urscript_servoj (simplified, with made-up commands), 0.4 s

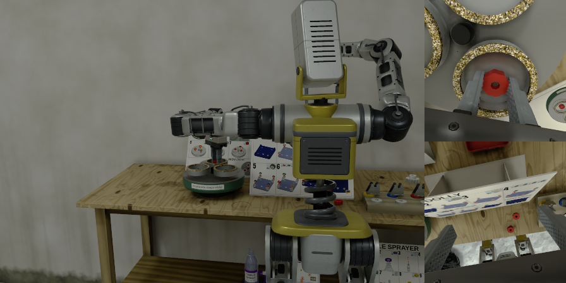R joints 137 5 -125 65 -37 90 -136, 478 -42 382, 1 0 -100, 0 -100 0, 110. L joints 77 65 -79 86 85 -89 151, 467 407 120, 0 0 -100, 75 66 0, 30. Torso joints 450. Base. Camera -1278 116 594, 96 17 -21, 17 -99 -3
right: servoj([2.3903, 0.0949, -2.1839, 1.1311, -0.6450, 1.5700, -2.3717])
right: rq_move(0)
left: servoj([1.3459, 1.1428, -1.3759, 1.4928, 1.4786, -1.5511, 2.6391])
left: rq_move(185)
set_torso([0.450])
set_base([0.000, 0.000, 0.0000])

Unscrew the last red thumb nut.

left: servoj([1.3338, 1.1417, -1.3592, 1.4928, 1.4726, -1.5566, 2.9036])
left: rq_move(150)
set_base([0.000, 0.000, 0.0001])
